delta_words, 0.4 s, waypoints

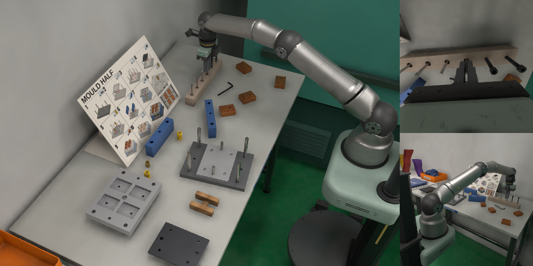R 29 1057 1417, 0 100 0, 42 -1 91, 5. Base. Camera 1991, 0 72 70, 100 0 0

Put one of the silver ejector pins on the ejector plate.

R right 1 up 68 near 13 tipaway 0 close 5 B500500500
